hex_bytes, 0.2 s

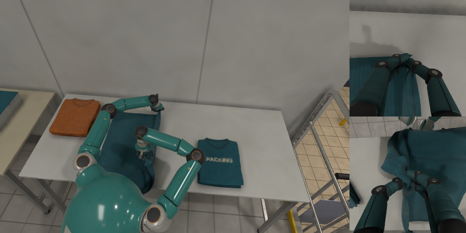R -132 1160 710, 1 100 -1, -100 1 7, 0, tips 0 -9 146, 12 3 146, -12 5 148. L -74 1243 1178, 12 88 47, 99 -6 -15, 0, tips 0 5 146, 12 -4 147, -12 -8 146. Base. Camera 1332, 3 74 67, 100 -4 0

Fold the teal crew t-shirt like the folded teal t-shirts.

80787E8138147F08C7FFF8008008008008008008008008008017CA7FE7FE80B7F0FFF800800800800800800800800800800800800
